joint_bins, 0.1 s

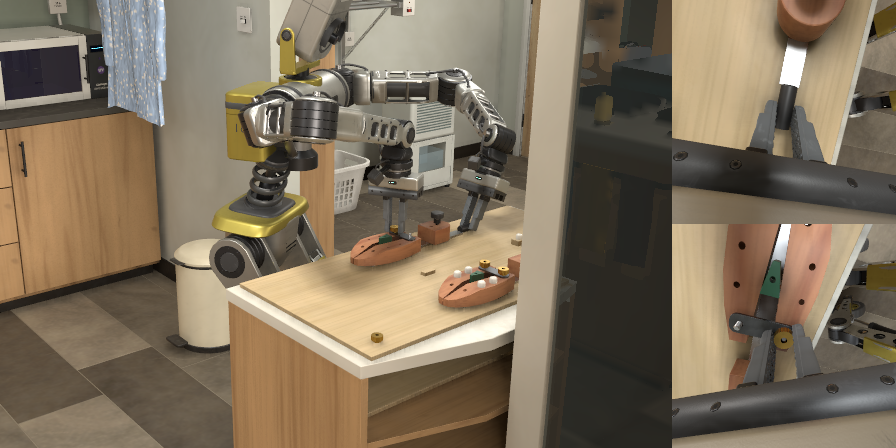R joints 110 47 -114 128 -85 74 168, 334 -158 61, 0 0 -100, -100 0 0, 20. L joints 92 23 -106 81 -62 65 -70, 458 22 25, -20 -37 -91, -88 48 0, 17. Torso joints 376. Base. Camera 897 -1921 712, -35 88 -33, 93 37 1

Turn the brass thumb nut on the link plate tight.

126 129 131 128 127 130 86 69 128 128 128 128 128 128 128 27 128 128 128 128
